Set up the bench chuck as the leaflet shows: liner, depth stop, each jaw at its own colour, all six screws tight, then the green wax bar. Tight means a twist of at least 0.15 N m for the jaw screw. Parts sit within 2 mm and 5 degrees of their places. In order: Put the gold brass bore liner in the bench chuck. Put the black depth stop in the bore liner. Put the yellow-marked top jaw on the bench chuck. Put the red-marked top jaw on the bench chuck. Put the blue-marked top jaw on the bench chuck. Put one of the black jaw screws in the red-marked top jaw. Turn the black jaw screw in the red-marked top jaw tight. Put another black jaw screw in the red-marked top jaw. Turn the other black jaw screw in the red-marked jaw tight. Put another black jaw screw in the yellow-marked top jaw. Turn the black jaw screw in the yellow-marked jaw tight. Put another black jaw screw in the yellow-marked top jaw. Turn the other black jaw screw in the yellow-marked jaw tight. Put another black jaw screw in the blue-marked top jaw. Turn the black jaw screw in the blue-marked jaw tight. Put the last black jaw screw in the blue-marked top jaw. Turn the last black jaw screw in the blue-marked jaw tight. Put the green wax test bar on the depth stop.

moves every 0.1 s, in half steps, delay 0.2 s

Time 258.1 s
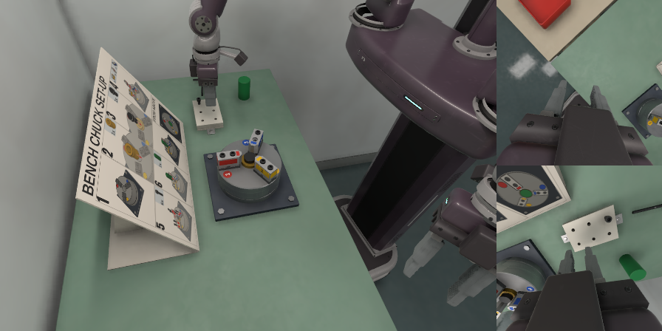C551 R479637421502600499488501599024e517521424 L570601281478594474422499563048e601484318

R454526556500482503500
R472530537503488503500
R487532519501492501500
R494524509
R499516501
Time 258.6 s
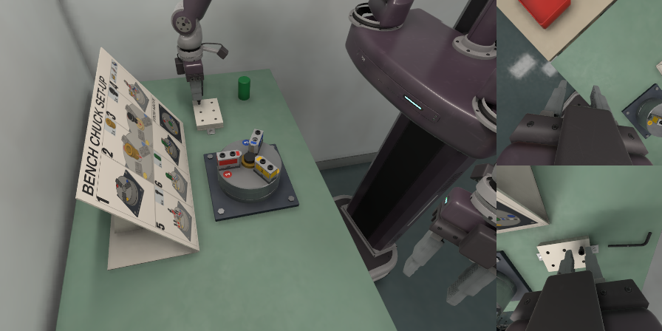C551 R470644432502600499475501597024e512530431 L570601281478594474422499563048e601484318

hold
R503502500501500501500
hold
hold
hold
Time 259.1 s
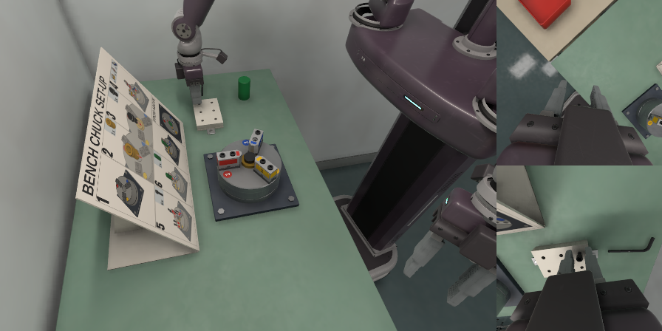C551 R469647433502600499474501596024e511534432 L570601281478594474422499563048e601484318

hold
hold
R501496499
hold
R501498499
hold
hold
R501498501500500500476
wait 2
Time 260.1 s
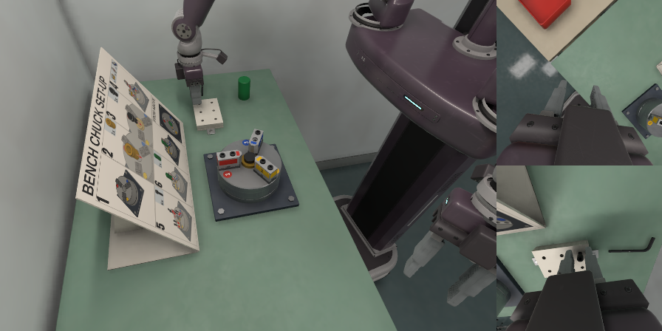C551 R469647433501600499474501596024e511534432 L570601281478594474422499563048e601484318

hold
R501496499
R501488499
R503478500
R503472500
R506470497500496500500
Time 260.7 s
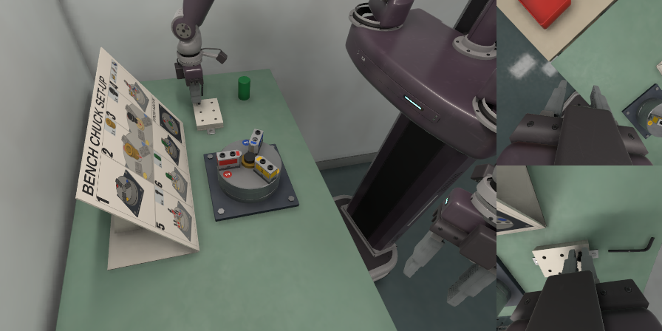C551 R469646433501600500474501596012e511533432 L570601281478594474422500563048e601484319

R514466483500486500500
R527462467500474500500
R542456446500458500500
R555452430499446499500
R561452420499434499500
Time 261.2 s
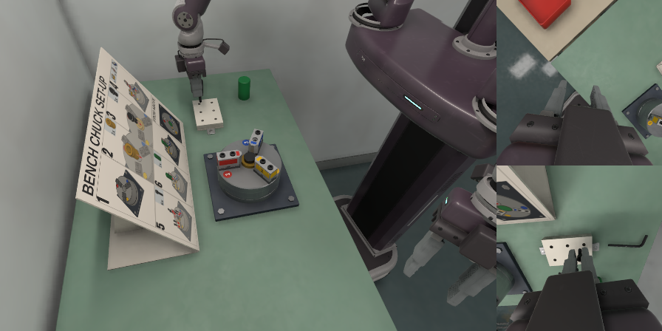C551 R473637428501600500460501592012e516522427 L570601281478594473422500563048e602484319

R563452419499426499500
R563454419499418499500
R561454417499412499500
R563456419500410497500
R563456419499410499500
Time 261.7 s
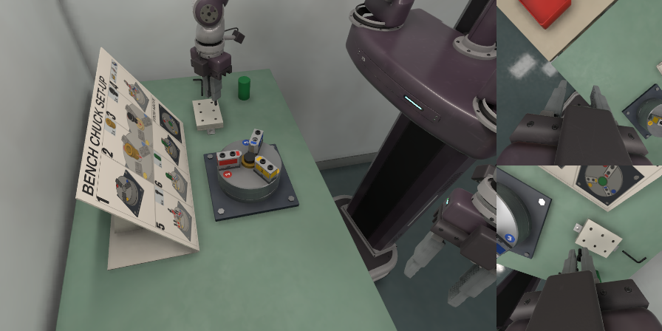C551 R488625407501600500412501548012e527508415 L570601280478594474422500563048e602485319

R561456417499410499500
R563456416499412499500
R563464419499420499500
R562476423499428499500
R550496434499442499500
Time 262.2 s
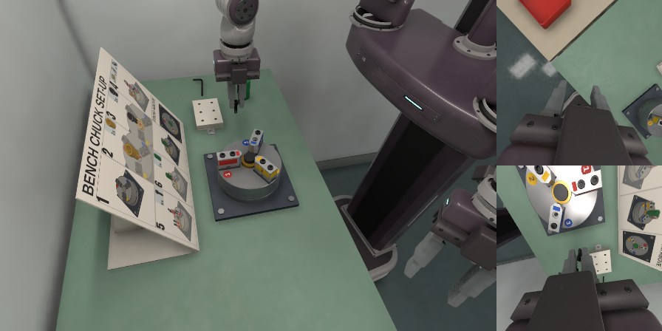C551 R503614387501600501403501475012e538500406 L570601280478594474422500563048e601485319

R538516450499456499500
R522526472499472499500
R510526490499486499500
R503520500
R501512501
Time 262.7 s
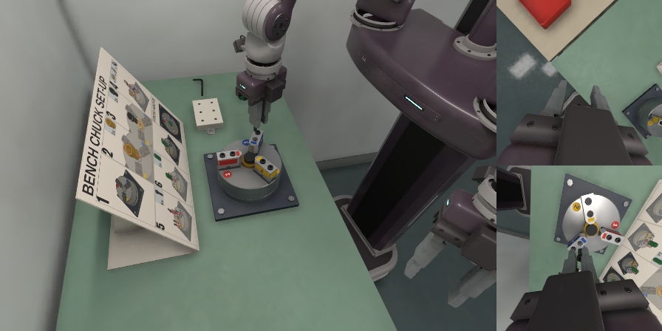C551 R514615372501600501426502433012e544501396 L570601280478594474422499563048e601485318

hold
hold
hold
hold
hold
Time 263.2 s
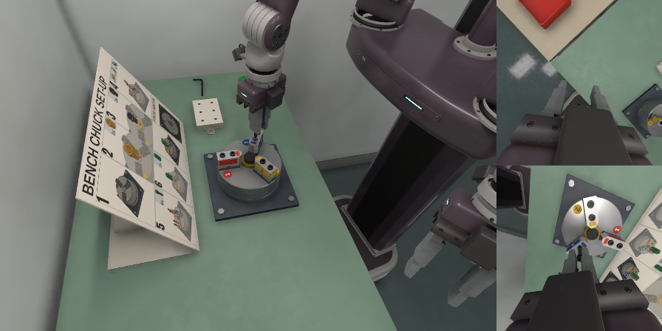C551 R514618372502600501427502432012e543502396 L570601280478594474422499563048e601485318

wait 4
R501500504
hold
hold
hold
R501500501
R500506503
R500510503
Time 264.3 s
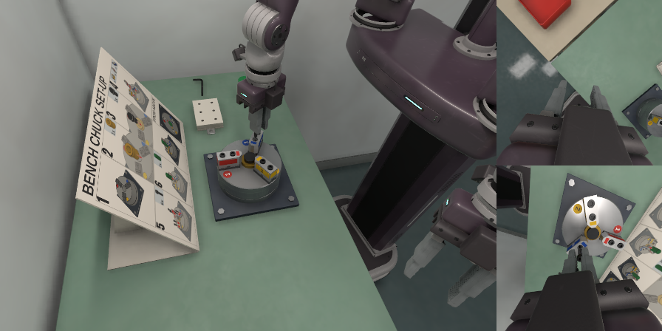C551 R514618372501600501427502432012e543502396 L570601280478594474422499563048e601485318

R501510504499500501500
R503508503
R501508501
R501510501
R501510501
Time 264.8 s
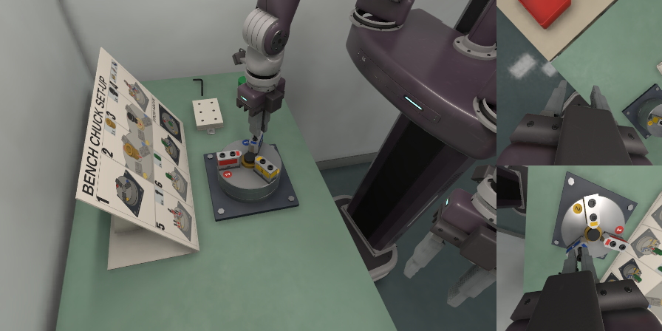C551 R514621372501600500427501432012e542504395 L570601280478594474422499563048e601485318

R501510501
R501510501
R501510501
R501510501
R501510504
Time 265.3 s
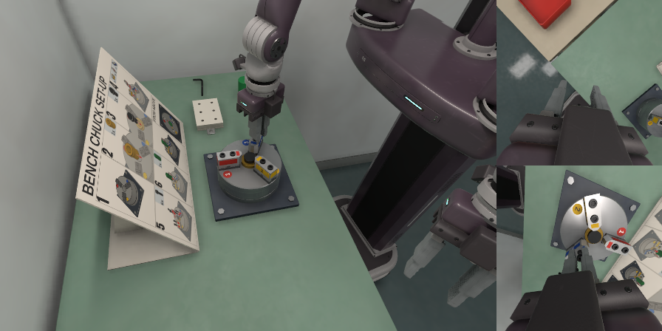C551 R514624372501600500427501432012e541506394 L570601280478594474422499563048e601485318

R501510504
R501510501
R501510501
R501510501
hold
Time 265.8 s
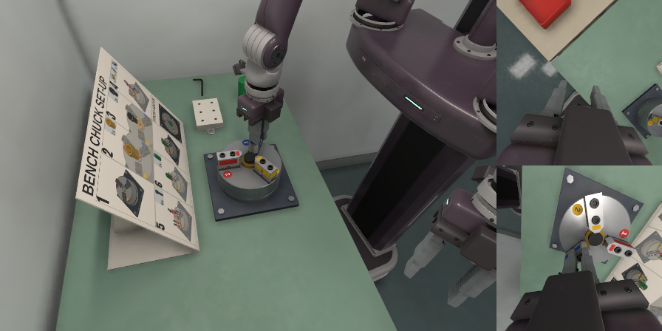C551 R514627372501600500427501432012e540508393 L570601280478594474422499563048e601485318

R501498501
R503498503
hold
hold
hold
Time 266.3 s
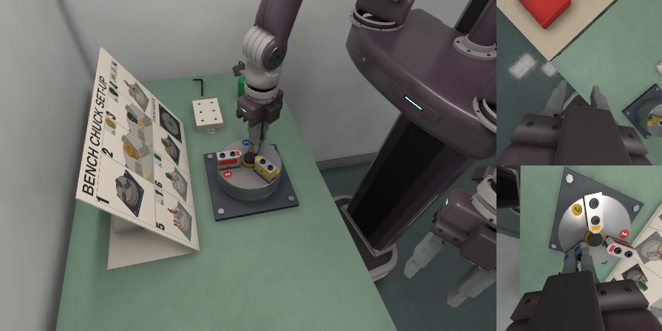C551 R514627372501600500427501432012e540508393 L570602280478594474422499563048e601485318

hold
R501498501500532500500
R499498501500568500500
R497498500501594499500
R496498501501604499500
R494500503500610500500
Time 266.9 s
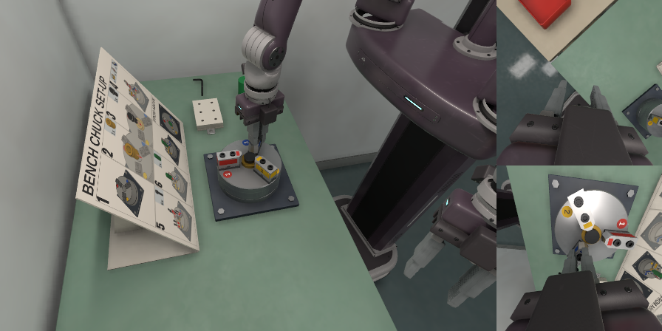C551 R514627372501600501405501467012e539509393 L570602280478594474422499563048e601484318

R494500503500612500500
R494500506500610500500
R494500506500610500500
R494500509500610500500
R496500510500602500500
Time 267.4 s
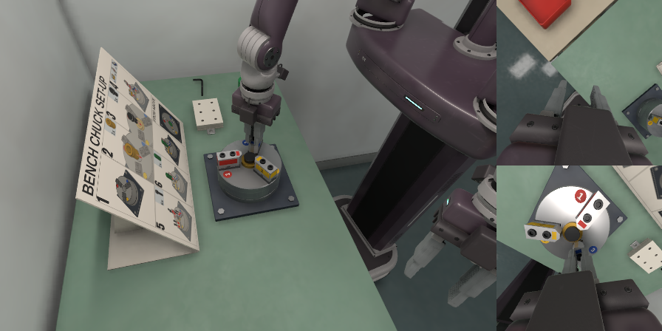C551 R512628372501600500417501555012e538509393 L570601280478594474422499563048e601484318

R497500509500564500500
R499500504501524501500
hold
hold
R501498501500466500515
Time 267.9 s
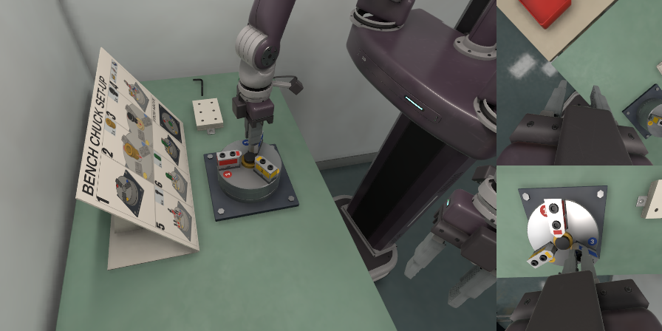C551 R511628373501600500463500593011e538509393 L570601280478594474422499563048e601485318

R501498499500430500505
R504498496499406501500
R507498496499394501500
R508496497500392500500
R510496498500390500500
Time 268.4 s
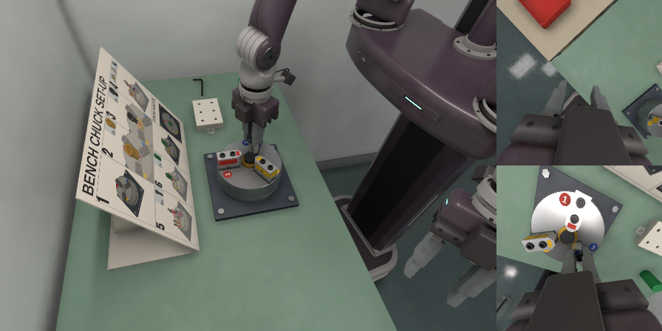C551 R512628372501600500415501553016e538509393 L570601280478594474422499563048e601485318

R510498501500388500500
R510500504500390500500
R510498504499390499500
R509498506497396500500
R504498504499434501500
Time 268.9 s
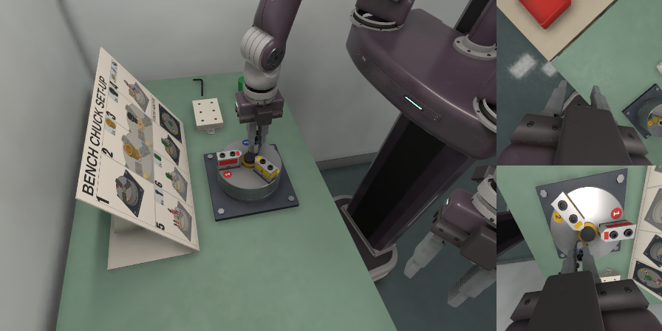C551 R514627372502600501410502456016e539509392 L570601280478594474422499563048e601485318

hold
R501498501
R501498501500500500500
hold
R501498501500506500484
R499498501500534500500
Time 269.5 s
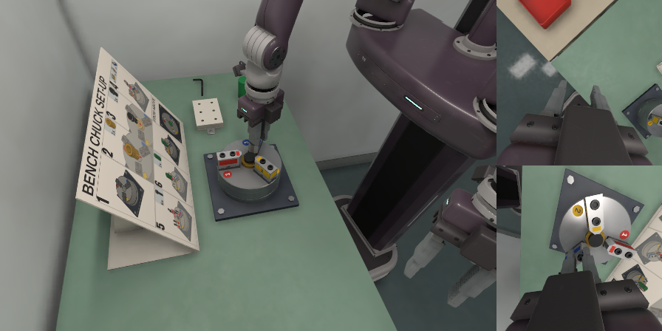C551 R515627372501600500427501431016e540508393 L570601280478594474422499563048e601485318

R497498500500566500500
R494500500500594500500
R492500500500612500500
R492500503500620500500
R492500503500622500500
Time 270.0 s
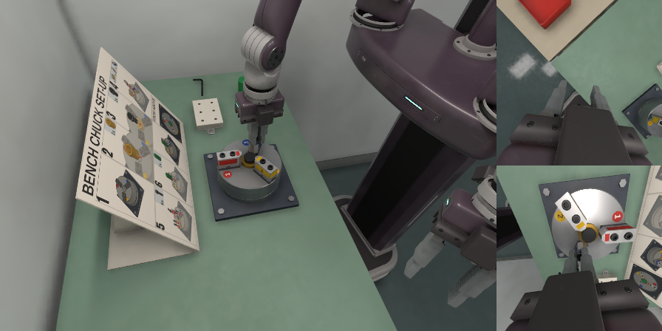C551 R514627371501600500402501479010e539508393 L570601280478594474422499563048e601484318

R493500507501620499500
R493500507500620500500
R494498511500622500500
R496498510500612500500
R497498509501570501500
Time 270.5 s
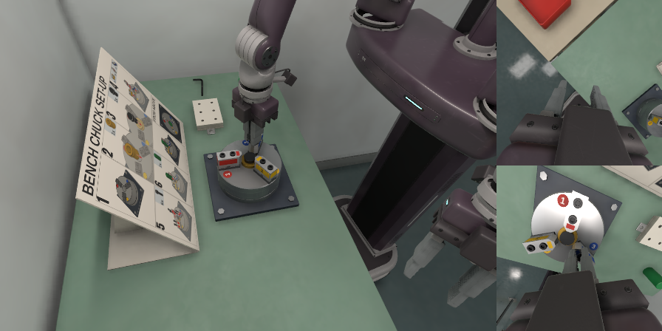C551 R511627372501600500439501579010e538509393 L570601280478594474422499563048e601485318

R500498506501524501500
hold
hold
R501498501500466500515
R503496497500430500505
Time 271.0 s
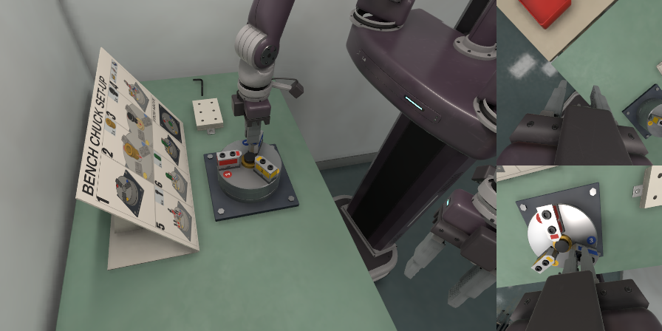C551 R511627373501600500477500597010e538509394 L570601280478594474422499563048e601485318

R504496496500404500500
R507498496500388500500
R510498496499382501500
R510498498499380501500
R510498501500380500500
